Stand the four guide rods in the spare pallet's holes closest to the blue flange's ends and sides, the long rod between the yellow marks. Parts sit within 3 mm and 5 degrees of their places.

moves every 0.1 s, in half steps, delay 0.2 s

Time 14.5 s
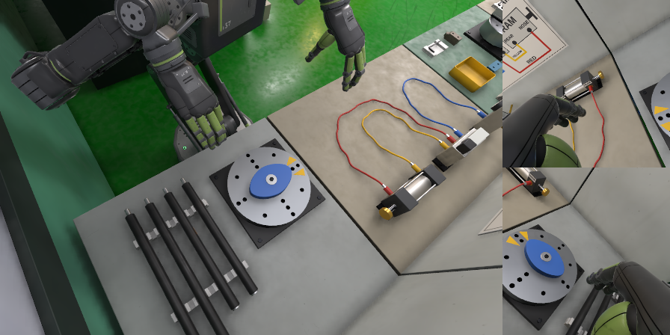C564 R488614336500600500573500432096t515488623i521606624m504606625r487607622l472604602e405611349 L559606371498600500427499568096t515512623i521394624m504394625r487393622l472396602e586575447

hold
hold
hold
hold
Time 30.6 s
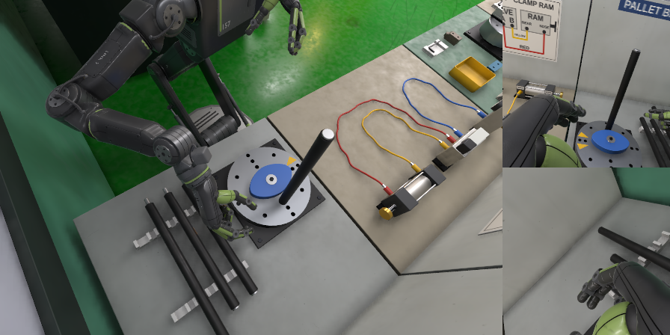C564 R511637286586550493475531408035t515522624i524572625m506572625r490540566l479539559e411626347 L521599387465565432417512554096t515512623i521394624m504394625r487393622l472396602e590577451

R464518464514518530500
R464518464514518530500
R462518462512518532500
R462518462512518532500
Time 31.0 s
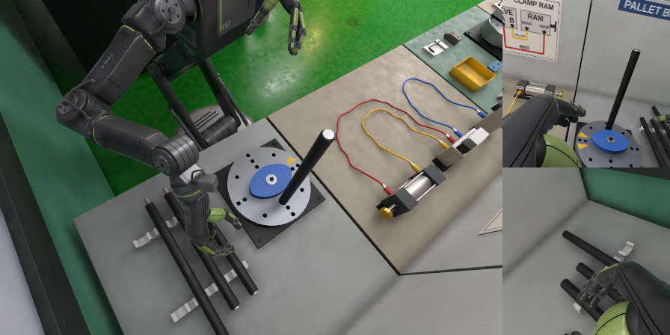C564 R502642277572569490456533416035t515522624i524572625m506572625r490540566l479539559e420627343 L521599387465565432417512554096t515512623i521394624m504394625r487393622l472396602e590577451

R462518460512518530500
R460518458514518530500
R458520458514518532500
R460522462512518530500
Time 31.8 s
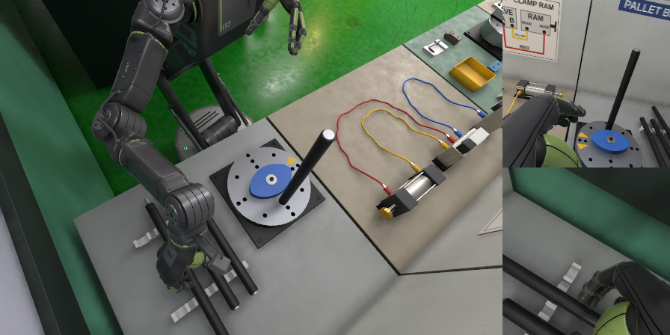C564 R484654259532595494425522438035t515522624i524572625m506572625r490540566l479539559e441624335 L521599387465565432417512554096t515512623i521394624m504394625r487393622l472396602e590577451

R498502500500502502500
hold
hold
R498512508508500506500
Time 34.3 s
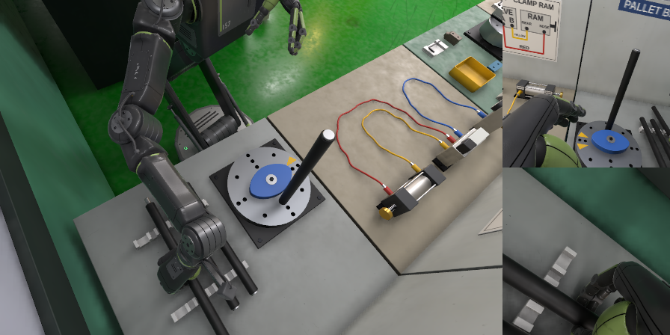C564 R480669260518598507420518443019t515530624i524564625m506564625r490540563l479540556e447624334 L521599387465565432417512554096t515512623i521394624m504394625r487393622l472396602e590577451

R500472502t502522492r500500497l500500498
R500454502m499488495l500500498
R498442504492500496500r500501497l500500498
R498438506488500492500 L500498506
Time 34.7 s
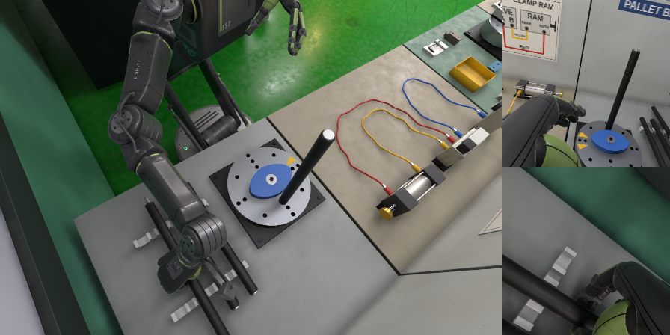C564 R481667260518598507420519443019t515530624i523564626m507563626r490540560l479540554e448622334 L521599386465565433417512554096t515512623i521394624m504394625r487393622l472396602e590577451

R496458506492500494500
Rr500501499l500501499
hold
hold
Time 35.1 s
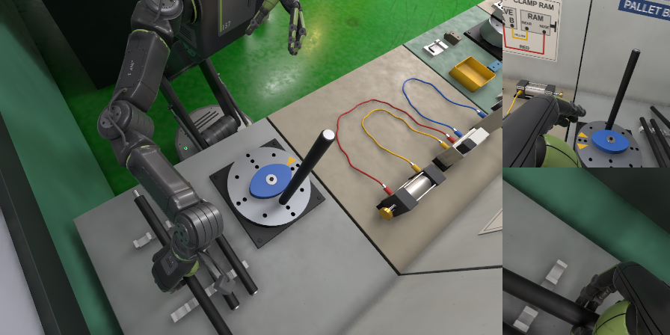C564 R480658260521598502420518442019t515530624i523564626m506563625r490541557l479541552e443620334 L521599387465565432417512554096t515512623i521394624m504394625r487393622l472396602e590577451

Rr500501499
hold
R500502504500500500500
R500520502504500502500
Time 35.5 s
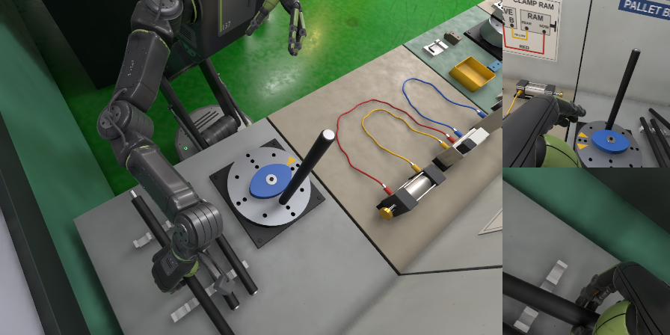C564 R480658260521598502421518442019t515530624i523564626m506563625r490542556l478542551e443620334 L521599387465565433417512554096t515512623i521394624m504394625r487393622l472396602e590577451

R500532502508500504500
R500534502506500506500
R500528504504500504500
R500520506
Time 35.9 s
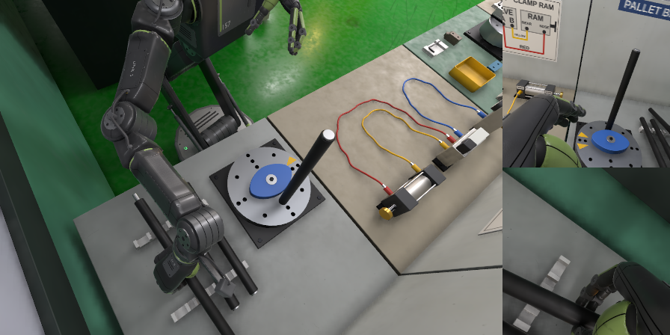C564 R480663260520598505420519443019t515530624i523564626m506564626r490542556l478542551e446622334 L521599387465565432417512554096t515512623i521394624m504394625r487393622l472396602e590577451

R500512504t500511497i499493498m500493497
Rt499500500i500499500m500501500
Rt500498500i500502500m500502500
Rt500497500i500504500m500504500
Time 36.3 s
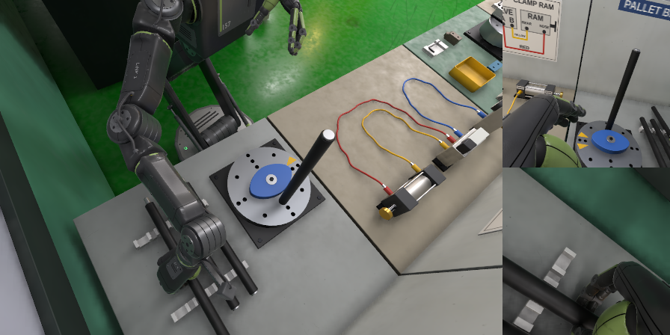C564 R480669260518598507420519443020t515529624i523564626m506564626r490542556l478542551e447623334 L521599387465565432417512554096t515512623i521394624m504394625r487393622l472396602e590577451

Rt500493500i500508500m500508500r500499502l500499501
Ri500507500m500507499r500497503l500499504
Rt500496500i500504500m500504499r500499506l500499503
Rm500500499r500499504l501499505
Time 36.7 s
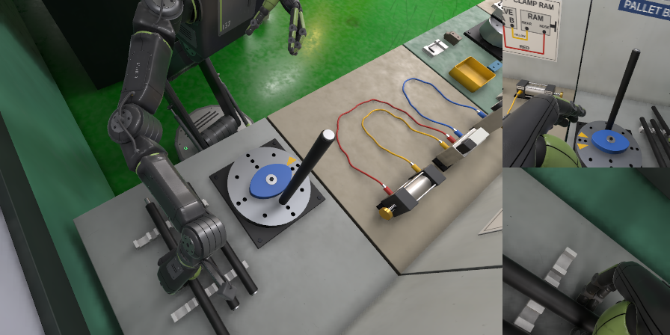C564 R481669260518598507420519443032t514524624i523570626m506571626r490541557l478541552e448623334 L521599387465565432417512554096t515512623i521394624m504394625r487393622l472396602e590577451

R502498498t501500500r500500503
R510498488i500499500r500500502l501499504
R514496486r500500502l500500502
Rr500500502l500500502
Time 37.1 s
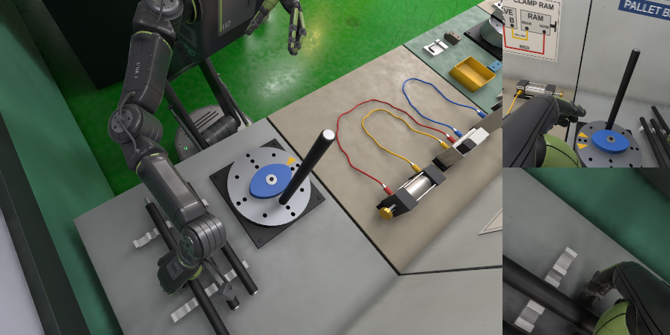C564 R481669259518598507420519443036t514521624i523572626m506572625r490540562l479540557e448623334 L521599387465565432417512554096t515512623i521394624m504394625r487393622l472396602e590577451

Rr500500502l500500501
hold
hold
hold
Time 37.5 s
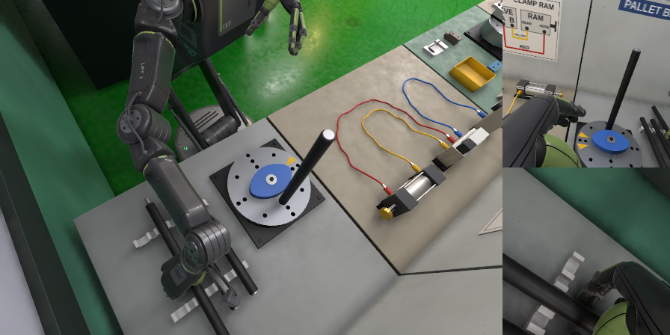C564 R483669257518598507420519443035t515521624i523572626m506572625r490540565l479539559e452622334 L521599387465565432417512554096t515512623i521394624m504394625r487393622l472396602e590577451

Rt500504500i500494499m500495500
hold
Rt500504500i500495500
Rt500504500i500496500m500495500
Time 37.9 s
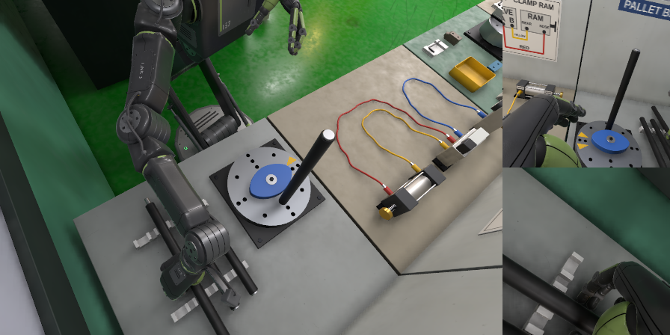C564 R482669257518598507420519443029t515524624i523567625m506568625r490540565l479539560e452622334 L521599387465565432417512554096t515512623i521394624m504394625r487393622l472396602e590577451

Ri500496500
Rt500503500i501500500m500495500
Rt499500500i500499500m500499500
Rt500509498i499495499m500496498r500500499l500500499
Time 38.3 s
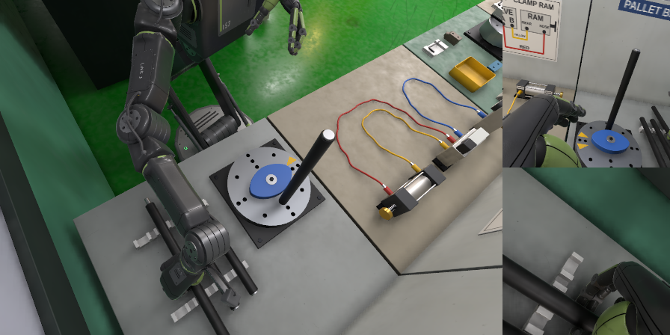C564 R482669257518598507420519443023t515527624i524565625m506565626r490540565l479539560e452622334 L521599387465565432417512554096t515512623i521394624m504394625r487393622l472396602e590577451

Rt501518494i498490497m500492496r500500497l500500497
Rt502523492i498488496m499489495l501500497
Rr500500497
R500494504t503522493i499488496m499489496r500500497l501501498
R500488502l500500498
R500472502r500500497l500500498
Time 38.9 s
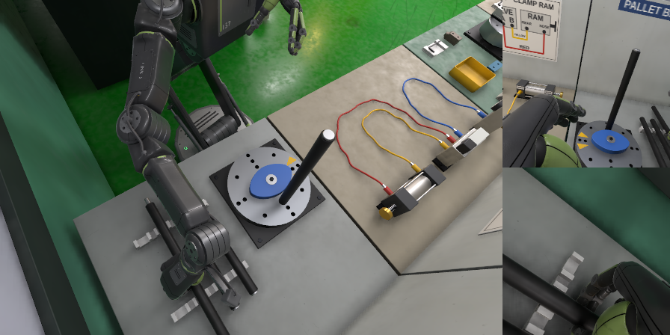C564 R483669257518598507420519443019t515530624i523564625m506564625r491540562l479539556e452622334 L521599387465565432417512554096t515512623i521394624m504394625r487393622l472396602e590577451

R500454504498500500500r500500497l500500498
R498442506492500496500
R498440506488500492500m500488495r499501498l500501498
R498458506492500494500
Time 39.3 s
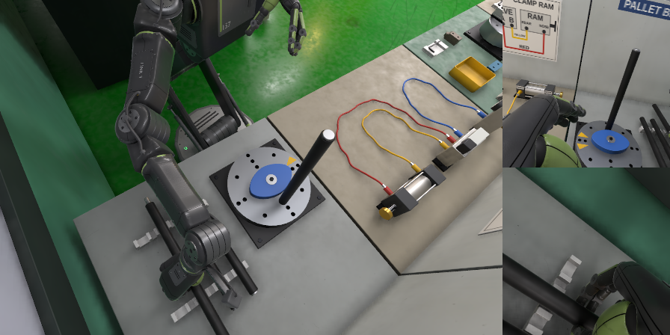C564 R483664257518598506420518443019t515529624i524564625m506564625r491540559l479540554e450620333 L521599387465565433417512554096t515512623i521394624m504394625r487393622l472396602e590577451

hold
Rr500501499l500501499
hold
R500490504
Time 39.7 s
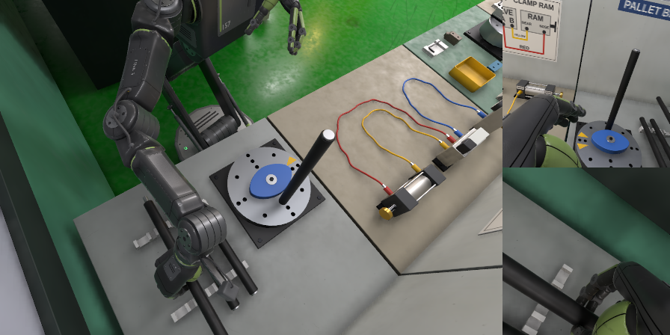C564 R482658257521598501420518442019t515529624i524563625m507564625r490541557l478541552e447619333 L521599387465565432417512554096t515512623i521394624m504394625r487393622l472396602e590577451

R502476510496496494500r500502499
R504462518492492486500
R508448532490490482500
R514438544490490478500
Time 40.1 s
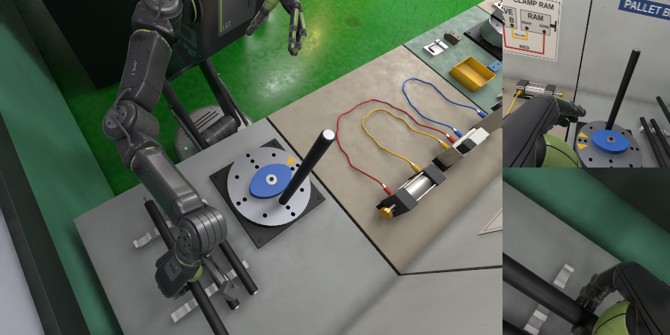C564 R483655258524597500422519440019t516529624i524563625m507564625r490542556l478542551e443619334 L521599387465565433417512554096t515512623i521394624m504394625r487393622l472396602e590577451

R521428556488488476500e440498515
R523422564486484472500e438496517
R525420570486484472500e440490519
R525420572486484472500e446484519
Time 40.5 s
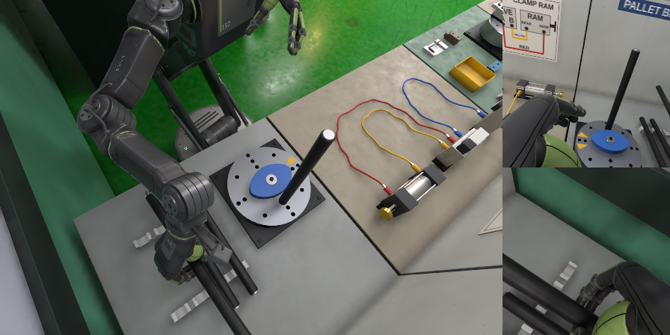C564 R487642268540591494432526431019t515529624i524563625m507564625r490543556l478542551e429618337 L521599387465565433417512554096t515512623i521394624m504394625r487393622l472396602e590577451

R529422572486484472500e446476521
R531424572488484472500e452478520
R533424572486484470500
R535428572486484470500
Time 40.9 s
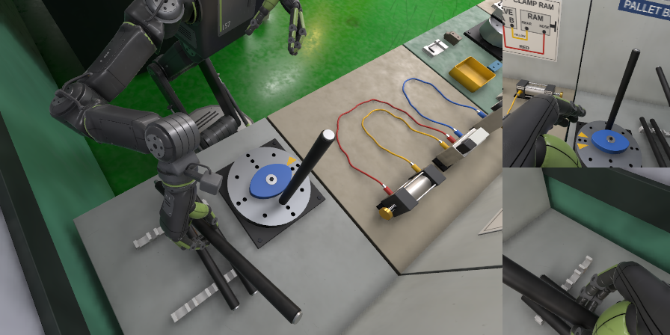C564 R493626283559580490446529421019t515530624i524563625m507564625r490543556l478542551e417614341 L521599387465565432417512554096t515512623i521394624m504394625r487393622l472396602e590577451

R537430572486484470500
R541434572486482470500
R543438570486482470500
R545442566484484470500
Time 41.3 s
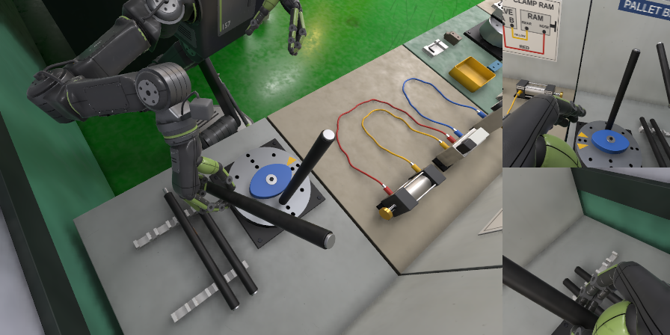C564 R501613296574566489461530413019t514530624i524563625m507564625r490543556l478542551e411611344 L521599387465565433417512554096t515512623i521394624m504394625r487393622l472396602e590577451

R549446566484484470500
R553450565486484470500t505522492
R557454563486484470500
R561456563484484470500
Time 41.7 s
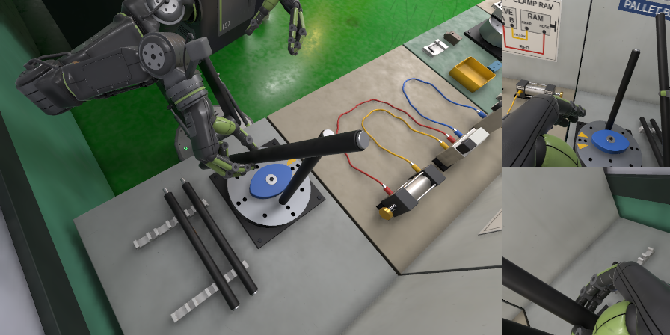C564 R512600313589545493480525405019t514530624i524563625m507564625r490543556l478542551e409609346 L521599387465565432417512554096t515512623i521394624m504394625r487393622l472396602e590577451

R567460563484482470500
R571466559484482470500
R577474555484484472500
R579482551484484472500e572552477
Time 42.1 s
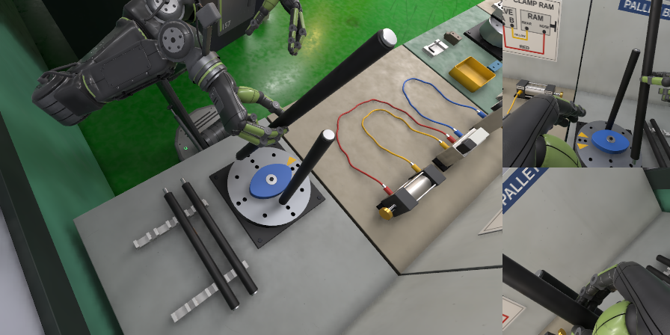C564 R525591325597526500495518402019t515530624i524563625m507564625r490543556l478542551e415614342 L521599387465565433417512554096t515512623i521394624m504394625r487393622l472396602e590577451

R574502537486486474500e560554489
R562522521488490476500t506522492i498488496m499488494
R540538508492494484500
R518544500496496492500
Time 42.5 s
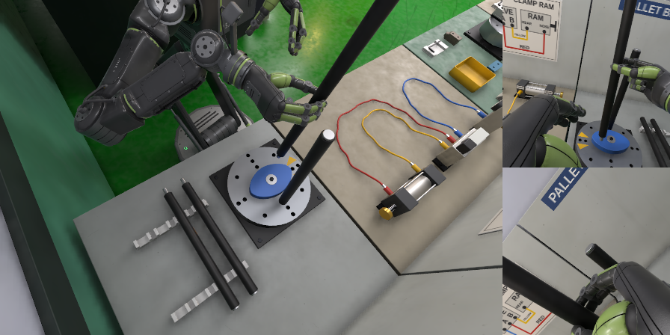C564 R542588335599506510509506401019t515529624i524563625m507564625r490543556l478542551e430625338 L521599387465565433417512554096t515512623i521394624m504394625r487393622l472396602e590577451

R506536500498498496500e492538514
R502526504e502542516
R500510504e504528510
R500500504e500510504
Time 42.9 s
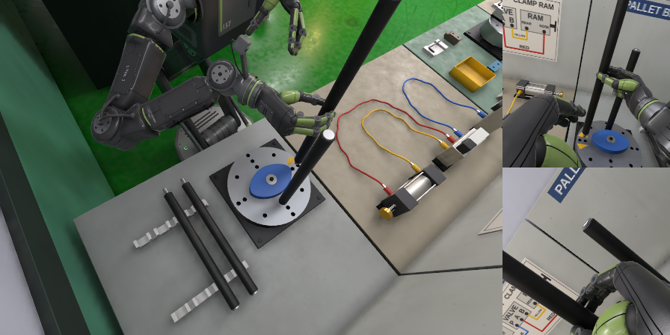C564 R548598335599498513513501401019t515529624i524563625m506563625r490543556l478542551e433638342 L521599387465565433417512554096t515512623i521394624m504394625r487393622l472396602e590577451

Re500502500
R500494504
hold
R500494506498498498500
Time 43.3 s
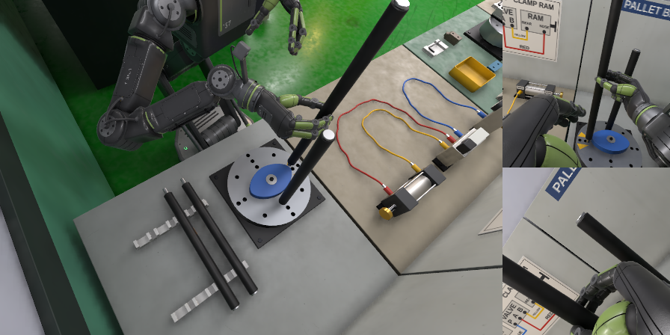C564 R548599335599498513513501401019t516529624i524563625m506563625r490543556l478542551e433639342 L521599387465565432417512554096t515512623i521394624m504394625r487393622l472396602e590577451

R504496508496498494500e522556522
R498504500496500490500e542602550
R494512496498502492500e533590552
R496512498498502494500e516554538
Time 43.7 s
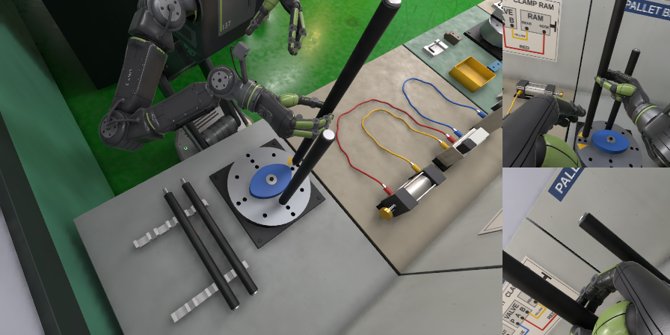C564 R548599336599496514514499401019t516529624i524563625m506563624r490543556l478542551e438650347 L521599387465565432417512554096t515512623i521394624m504394625r487393622l472396602e590577451

R498514504e510538530
R500518504e508534528
R500510504e506520518
hold
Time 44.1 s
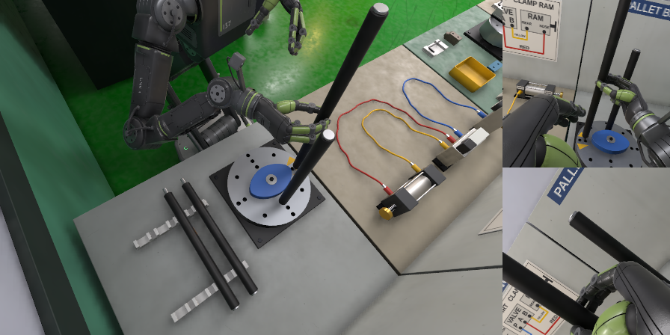C564 R547603334599492513513497401019t516529624i524563625m506563624r490543556l478542551e440660355 L521599387465565432417512554096t515512623i521394624m504394625r487393622l472396602e590577451

hold
hold
R502498502t502523492m499490496
R502490504
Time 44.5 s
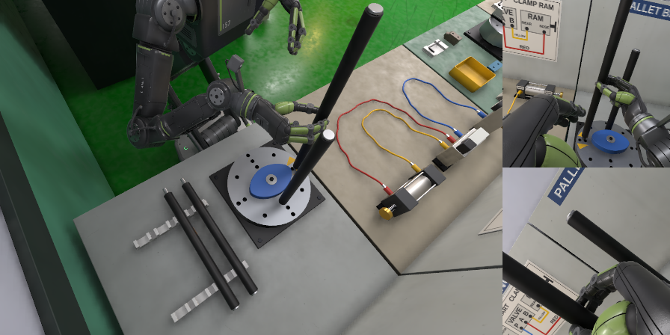C564 R547603334599491513513496401019t518529624i524563625m506563624r490543556l478542551e441661356 L521599387465565432417512554096t515512623i521394624m504394625r487393622l472396602e590577451

R502484504
R500482506
R498484506
hold
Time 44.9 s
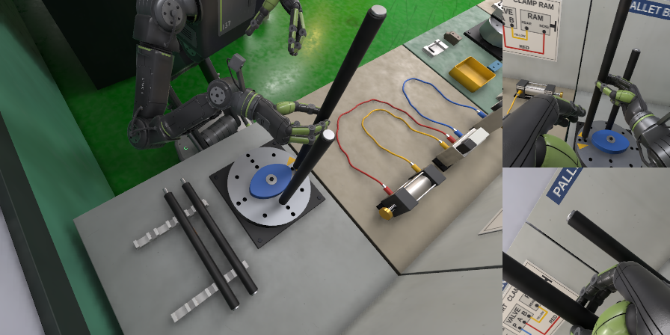C564 R547602334599492513513498401019t516529624i524563625m506563625r490543556l478542551e442660354 L521599387465565433417512554096t515512623i521394624m504394625r487393622l472396602e590577451

hold
hold
R490494506
R480494510
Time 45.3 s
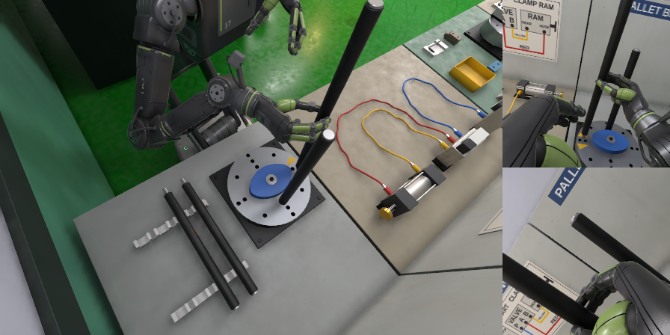C564 R547601334599492513513497401019t515529624i524563625m506563625r490543556l478542551e442659354 L521599387465565432417512554096t515512623i521394624m504394625r487393622l472396602e590577451

R480496510
R488500510
R496510506e496512512
R500514504e500520518
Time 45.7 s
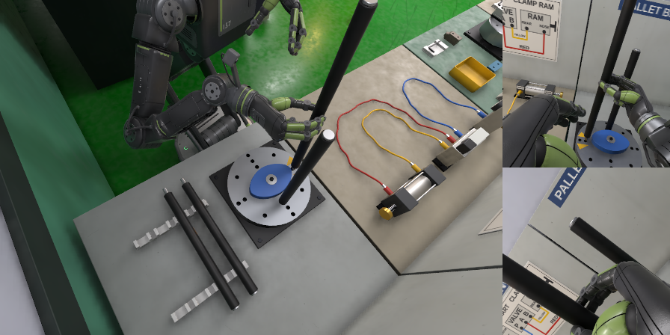C564 R544601336599492513513497401019t515529624i524563625m506563625r490543556l478542551e438659355 L521599387465565432417512554096t515512623i521394624m504394625r487393622l472396602e590577451

R500510504e502514514
R500500504
hold
hold
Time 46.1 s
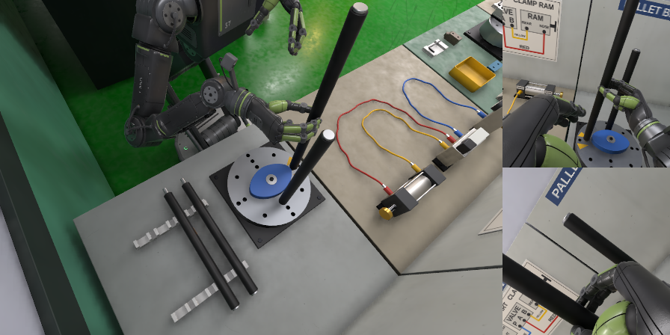C564 R543604336599492513513497401019t515529624i524563625m506563625r490543556l478542551e438662357 L521599387465565433417512554096t515512623i521394624m504394625r487393622l472396602e590577451

R512500500502500506500
R524506496504500512500
R518512498
R506512502
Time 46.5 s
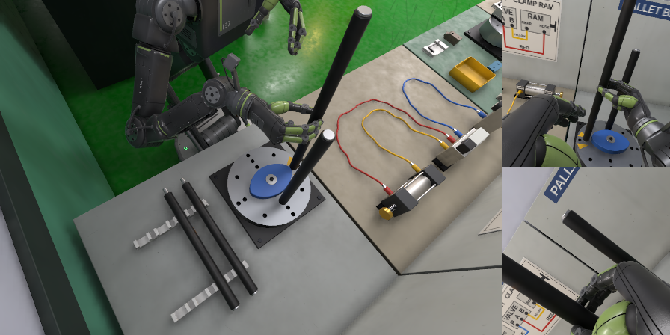C564 R546606335599496513513500401019t515529624i524563625m506563625r490543556l478542551e440661355 L521599387465565432417512554096t515512623i521394624m504394625r487393622l472396602e590577451

R498506504
R498498504
hold
hold
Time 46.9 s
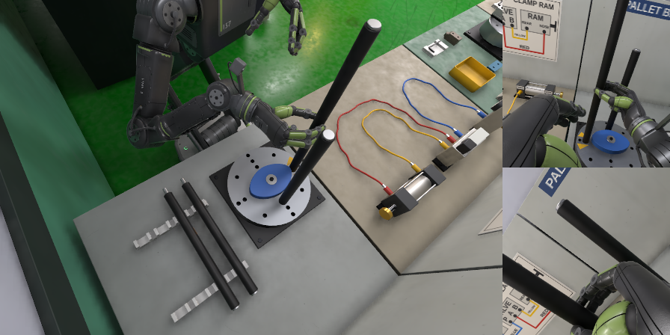C564 R547608335599497513513500401019t515529624i524563625m506563625r490543556l478542551e440662356 L521599387465565432417512554096t515512623i521394624m504394625r487393622l472396602e590577451

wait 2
R498498504t502512497i499494498m500494498
Rt499500500i500499500m500499500
Rt500498500i500502500m500502500
Rt500496500i500504500m500504500
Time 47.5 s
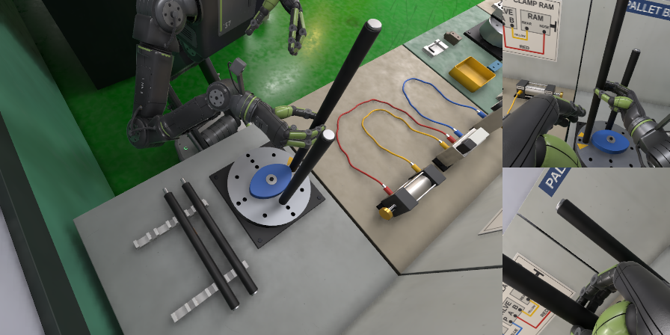C564 R547608335599497513513500401020t515529624i524563625m506563625r490543556l478542551e440662356 L521599387465565432417512554096t515512623i521394624m504394625r487393622l472396602e590577451

Rt500494500i500508500m500508500r500499502l500499501
Rr500497503l500498504
Rt500497500r500498506l500499503
Rr500499504l501499506
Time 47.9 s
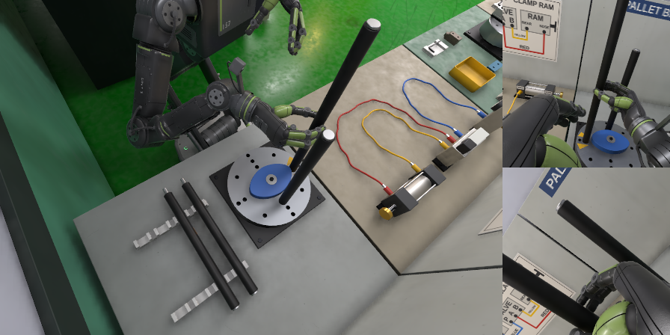C564 R547608335599497513513500401031t515523624i524569625m506570625r490542557l478541552e440662356 L521599387465565432417512554096t515512623i521394624m504394625r487393622l472396602e590577451

R488500500500500502500
R468500496502502504500r500500502l501499504
R450506490506506510500r500500502
R438516481510510518500r500500502
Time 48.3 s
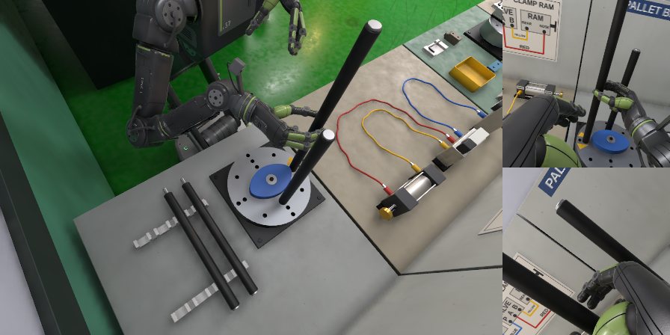C564 R545608334599498513513500401036t515521624i524572625m506572625r490540562l479539558e436660356 L521599387465565432417512554096t515512623i521394624m504394625r487393622l472396602e590577451

R440522475514514524500r500500502
R450526472514516528500r500500502
R458528470514518528500r500500502
R462528468516518528500
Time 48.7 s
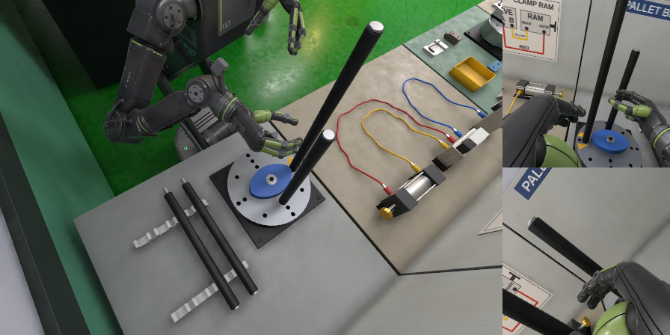C564 R532613329599512505503510401036t515521624i524572625m506572625r490540564l479539559e423652354 L521599387465565432417512554096t515512623i521394624m504394625r487393622l472396602e590577451

R462530466516516530500
R462530464516516530500
R460530462516516530500
R460530460516516528500
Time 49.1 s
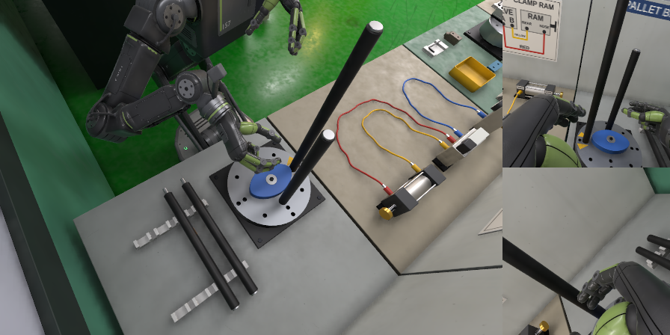C564 R523621321594533495487521403036t515521624i524572625m506572625r490540566l479539559e419644351 L521599387465565432417512554096t515512623i521394624m504394625r487393622l472396602e590577451

R458532458516518528500
R458532456516518530500
R458530456516516530500
R460530456514516530500
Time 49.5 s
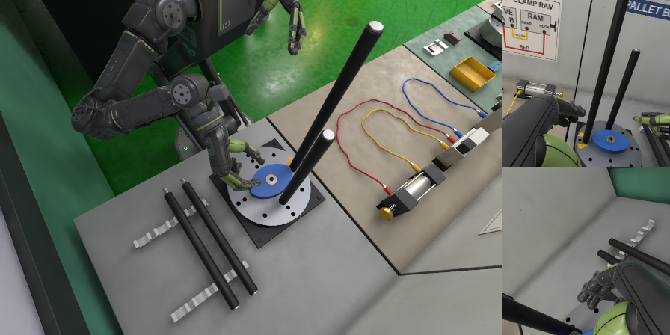C564 R514630311584553489470529409036t515521624i524572625m506572625r490540566l479539559e416636348 L521599387465565432417512554096t515512623i521394624m504394625r487393622l472396602e590577451

R460532454514516530500e514488486
R460532454516516528500
R460532454516518528500
R458530452514518530500
